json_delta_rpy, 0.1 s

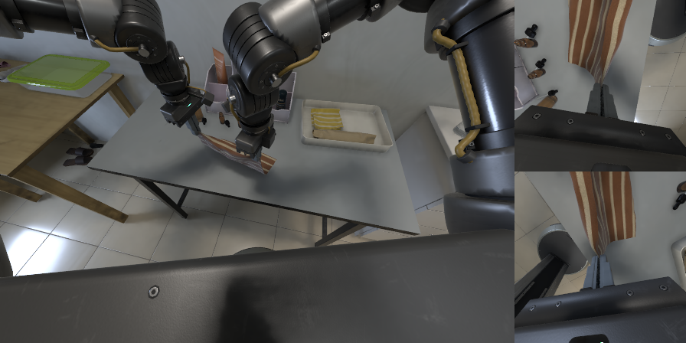R 420 -31 159, 6 -3 -100, 84 -54 6, 2. L 541 155 157, 5 -3 -100, -84 54 -6, 3. Base. Head -5 58. Camera 119 -6 554, 53 -5 -85, -9 -100 0

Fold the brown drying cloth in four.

{"right": {"position": {"x": -3.8, "y": 3.5, "z": -4.2}, "rotation": {"roll": 0.1, "pitch": 0.6, "yaw": 0.0}, "grip": 0.00}, "left": {"position": {"x": -4.5, "y": 2.5, "z": -4.1}, "rotation": {"roll": 0.2, "pitch": 0.3, "yaw": 0.0}, "grip": 0.00}}
